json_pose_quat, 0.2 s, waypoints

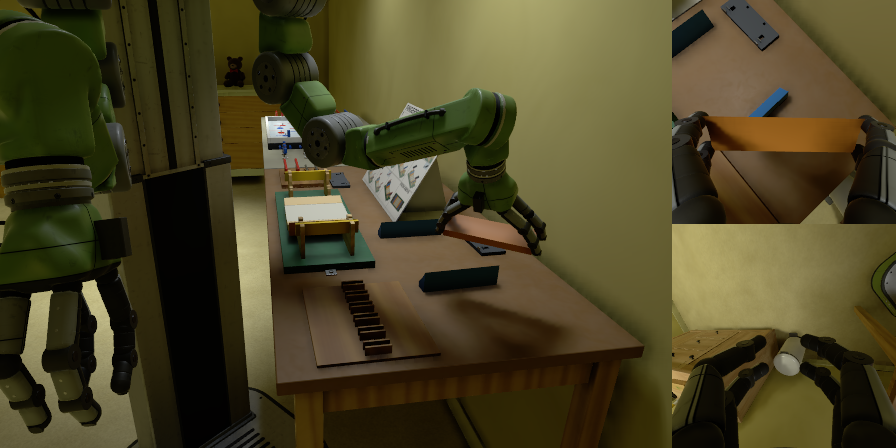R 467 -378 994, 31 -15 -94, -67 67 -33, 37, tips 18 -27 147, 18 26 146, -18 26 146, -18 -27 147. L 477 315 920, -7 45 -89, 99 17 0, 126, tips 18 86 139, 18 -87 138, -18 -87 139, -18 87 138. Base. Camera 816 -457 1259, -63 68 -37, 73 68 0
{"right": {"position": [0.467, -0.378, 0.994], "rotation": [0.117, -0.384, 0.906, -0.131], "gripper": 0.037, "thumb": [0.018, -0.027, 0.147], "index": [0.018, 0.026, 0.146], "middle": [-0.018, 0.026, 0.146], "ring": [-0.018, -0.027, 0.147]}, "left": {"position": [0.477, 0.315, 0.920], "rotation": [0.179, -0.627, -0.743, -0.153], "gripper": 0.126, "thumb": [0.018, 0.086, 0.139], "index": [0.018, -0.087, 0.138], "middle": [-0.018, -0.087, 0.139], "ring": [-0.018, 0.087, 0.138]}, "base": [0.000, 0.000, 0.000]}

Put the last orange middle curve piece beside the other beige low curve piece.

{"right": {"position": [0.466, -0.378, 0.994], "rotation": [0.117, -0.384, 0.907, -0.127], "thumb": [0.018, -0.026, 0.147], "index": [0.018, 0.027, 0.147], "middle": [-0.018, 0.027, 0.147]}, "left": {"position": [0.483, 0.301, 0.922], "rotation": [0.173, -0.680, -0.692, -0.166], "thumb": [0.018, 0.078, 0.143], "index": [0.018, -0.074, 0.144], "middle": [-0.018, -0.076, 0.144], "ring": [-0.018, 0.076, 0.143]}}
